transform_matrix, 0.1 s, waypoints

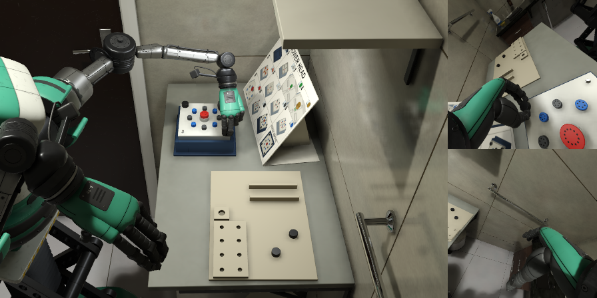R 439 -272 547, 0 0 -100, 100 0 0, 96, tips 15 -12 123, 21 106 124, 4 106 125, -13 107 122, -28 104 102. L 447 522 93, -1 1 -100, -36 93 1, 17, tips 16 -31 124, 24 -63 126, 6 -62 125, -10 -42 56, -22 -42 51. Base. Camera 665 -670 1154, -13 71 -69, 98 19 1
right matrix: -0.003 1.000 0.000 0.439 1.000 0.003 0.001 -0.272 0.001 0.000 -1.000 0.547; gripper: 0.096; thumb: 0.015 -0.012 0.123; index: 0.021 0.106 0.124; middle: 0.004 0.106 0.125; ring: -0.013 0.107 0.122; little: -0.028 0.104 0.102
left matrix: -0.934 -0.356 -0.005 0.447 -0.356 0.934 0.012 0.522 0.000 0.013 -1.000 0.093; gripper: 0.017; thumb: 0.016 -0.031 0.124; index: 0.024 -0.063 0.126; middle: 0.006 -0.062 0.125; ring: -0.010 -0.042 0.056; little: -0.022 -0.042 0.051
base: 0.000 0.000 0.000

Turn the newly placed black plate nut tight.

right matrix: 0.000 1.000 -0.001 0.439 1.000 0.000 0.000 -0.272 0.000 -0.001 -1.000 0.547
left matrix: -0.954 0.300 -0.006 0.447 0.300 0.954 0.006 0.523 0.007 0.004 -1.000 0.093; gripper: 0.002; thumb: 0.016 -0.044 0.120; index: 0.022 -0.053 0.123; middle: 0.006 -0.056 0.123; ring: -0.010 -0.042 0.057; little: -0.021 -0.041 0.052
